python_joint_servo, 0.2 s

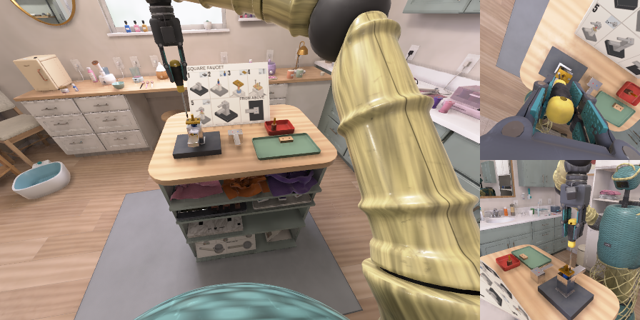R joints 125 1 77 61 126 99 39, 772 157 307, 0 0 -100, 32 -95 0, 31. Torso joints 503. Base. Camera 132 -34 463, 76 -2 -65, -4 -100 -2
arm.servo_j([2.190, 0.021, 1.341, 1.065, 2.198, 1.720, 0.681])
arm.gripper.move(0.031)
torso.move(0.503)
base.move(0.000, 0.000, 0.000)

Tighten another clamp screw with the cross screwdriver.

arm.servo_j([2.151, 0.024, 1.408, 1.056, 2.143, 1.758, 0.239])
arm.gripper.move(0.021)
